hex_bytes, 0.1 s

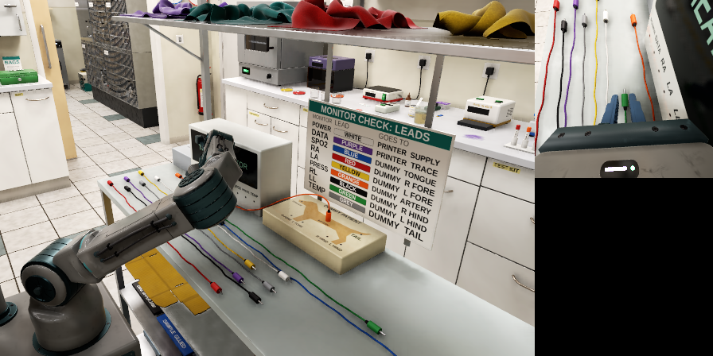R -209 535 1129, -36 82 44, 77 0 63, 19. Base. Camera 1437, 0 40 92, 100 -1 0

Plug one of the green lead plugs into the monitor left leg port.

7F480481E7FB7F6816D48800800800
